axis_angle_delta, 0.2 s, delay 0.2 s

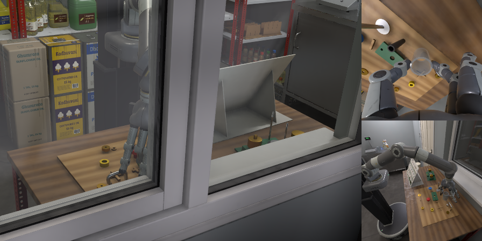R 716 -316 934, 0 0 -100, 58 -82 0, 48, tips 0 -38 176, 30 106 172, 0 34 178, -30 104 173. Base. Camera 1800 -945 1641, -75 51 -43, 54 84 6

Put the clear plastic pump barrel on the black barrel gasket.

position: 0.2 3.9 7.4; rotation: 0.21 0.96 -0.17 0.1; gripper: 3.3; thumb: 0.0 1.0 -0.2; index: 0.0 0.2 -0.1; middle: 0.0 -1.5 -0.4; ring: 0.0 0.4 -0.4
base: 0.0 0.0 0.0
